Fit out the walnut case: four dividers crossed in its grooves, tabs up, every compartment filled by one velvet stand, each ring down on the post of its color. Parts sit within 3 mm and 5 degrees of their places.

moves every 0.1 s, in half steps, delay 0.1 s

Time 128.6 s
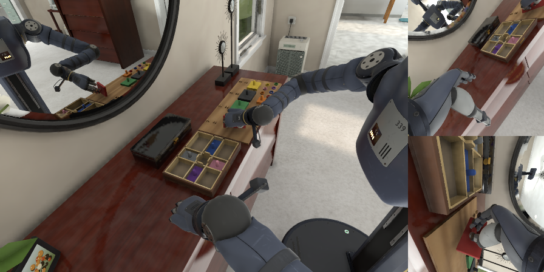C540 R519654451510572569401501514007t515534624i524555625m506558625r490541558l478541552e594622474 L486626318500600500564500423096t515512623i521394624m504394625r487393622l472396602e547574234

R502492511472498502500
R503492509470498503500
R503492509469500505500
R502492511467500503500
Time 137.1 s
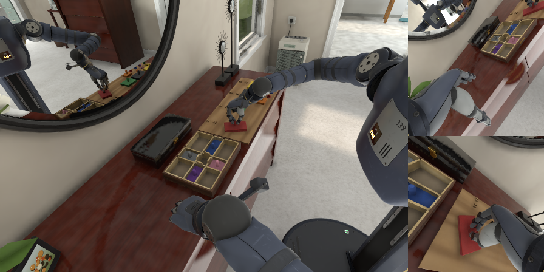C540 R521657459500600500419500559007t515536624i524557626m506558625r490540563l479540557e613613483 L486626318500600500564500423096t515512623i521394624m504394625r487393622l472396602e547574234

Rt501507498r500500497l500500498
Rl500500498
Rt501508498r500500497l500501498
R500498500
R500488500i499495498r500501497l500501498
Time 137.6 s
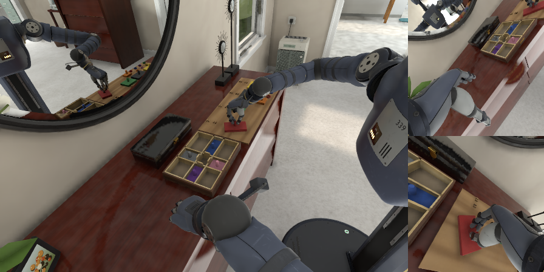C540 R521657459500600500419500559007t515536624i524557626m506557625r490540560l479540554e613613483 L486626318500600500564500423096t515512623i521394624m504394625r487393622l472396602e547574234

R500474500t501509497l500501498
R499456496500496500500m500496498r500501498e493482507
R498446489500492500500r500501499l500501499e490480507
R492452474500482500500i499494498
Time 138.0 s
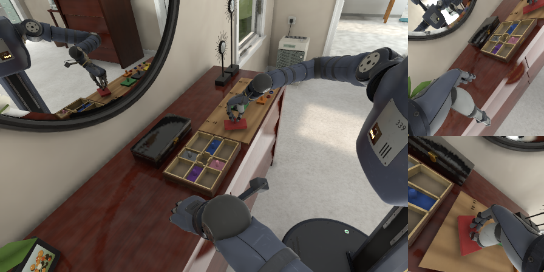C540 R521650458500600500418500557006t515536624i524557625m506557625r490541557l478541552e612610484 L486626318500600500564500423096t515512623i521394624m504394625r487393622l472396602e547574234

R488468464500472500500t501509497r500501499
R484482457501466501500t501510497r500501499
R486490456501466501500
R487496454500466503500r499501499
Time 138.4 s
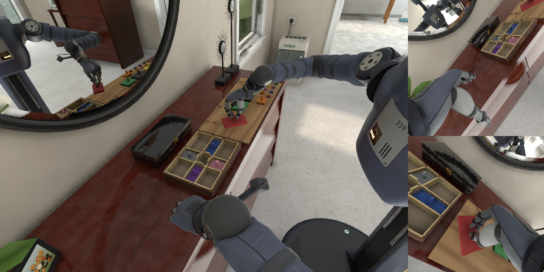C540 R518644450499600501408499539006t515536624i524557625m506557625r490542556l478542551e608610484 L486626318500600500564500423096t515512623i521394624m504394625r487393622l472396602e547574234

R485498454500464503500i498494498
R485500454500464503500t501511497
R486502453500464503500
R486502453501464501500
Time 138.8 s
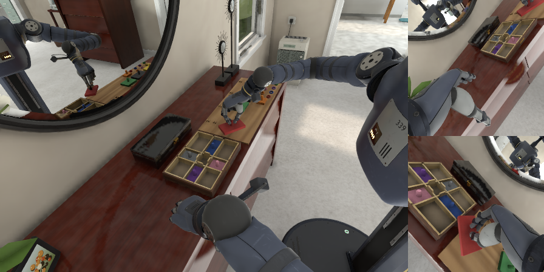C540 R515643440497600501401497513006t515536624i524557625m506557625r489543556l478542551e605612482 L486626318500600500564500423096t515512623i521394624m504394625r487393622l472396602e547574234

R483502453501464501500
R483502453500464503500
R486504453500464503500
R485502454500464503500
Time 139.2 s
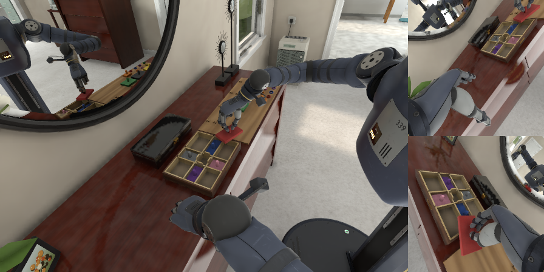C540 R512644430496600501401496486006t515536624i524557625m506557625r489543556l478542551e600614480 L486626318500600500564500423096t515512623i521394624m504394625r487393622l472396602e547574234

R485502454500464503500
R487502460501468501500
R490502466500474500500
R494502476500482500500
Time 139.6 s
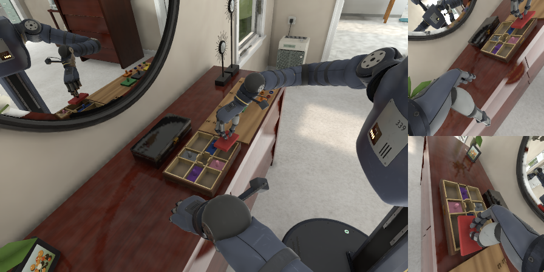C540 R509645421495600500408495461006t515536624i524557625m506557625r489543556l478542551e595616477 L486626318500600500564500423096t515512623i521394624m504394625r487393622l472396602e547574234

R495500486499488501500
R497500491499494501500
hold
hold
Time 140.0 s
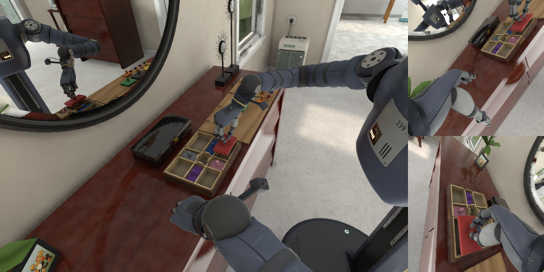C540 R507645418494600499411494454006t515536624i524557625m506557625r489543556l478542551e593617476 L486626318500600500564500423096t515512623i521394624m504394625r487393622l472396602e547574234

hold
R500504500497500500500
R499510499494502500500
R499514499
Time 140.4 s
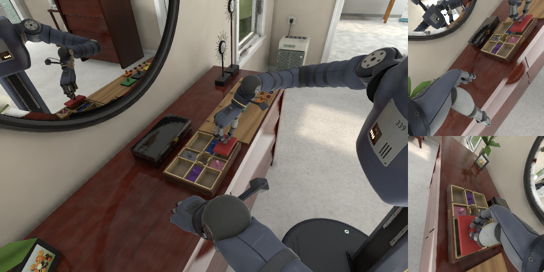C540 R507646417494600498411494455006t515536624i524557625m506557625r489543556l478542551e594617476 L486626318500600500564500423096t515512623i521394624m504394625r487393622l472396602e547574234

R500514500
R501514499
R503512500
R504510502
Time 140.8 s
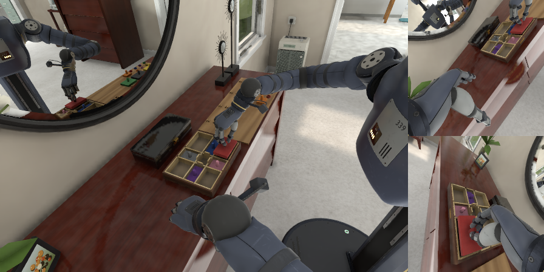C540 R508649417494600497411494455006t515536624i524557625m506557625r489543556l478542551e595618476 L486626318500600500564500423096t515512623i521394624m504394625r487393622l472396602e547574234

R506510503
R503512500499500496500
R497514500500500492500
R494520500500500492500
